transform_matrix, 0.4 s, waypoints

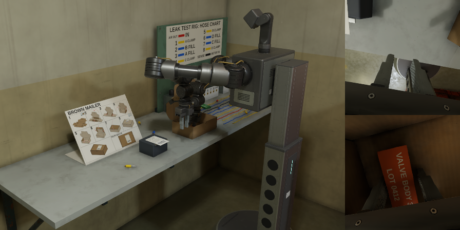R 480 67 823, 24 0 -97, 1 -100 0, 50. L 363 266 935, 0 0 -100, 0 -100 0, 30. Base. Camera -905 1781 1721, 63 -70 -34, -74 -67 1
right matrix: 0.971 0.007 0.241 0.480 0.007 -1.000 0.001 0.067 0.241 0.000 -0.971 0.823; gripper: 0.050
left matrix: 1.000 0.000 -0.004 0.363 0.000 -1.000 0.000 0.266 -0.004 0.000 -1.000 0.935; gripper: 0.030
base: 0.000 0.000 0.000

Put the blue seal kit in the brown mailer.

right matrix: 0.970 0.007 0.244 0.481 0.008 -1.000 -0.001 0.068 0.244 0.003 -0.970 0.879
